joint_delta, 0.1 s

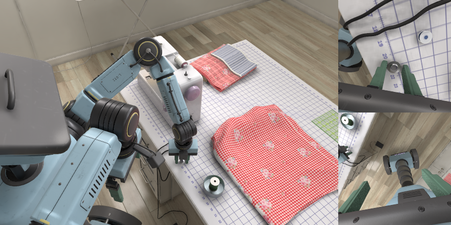R joints 137 6 -88 87 -43 98 -96, 289 43 385, 0 0 -100, 0 -100 0, 110. L joints -46 133 15 117 104 -44 150, 373 340 12, 0 0 -100, 96 27 0, 32. Torso joints 306. Camera 458 -229 958, -16 64 -75, 97 25 1

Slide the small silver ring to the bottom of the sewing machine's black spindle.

R500500500500500500500500 L496499503496507496493497
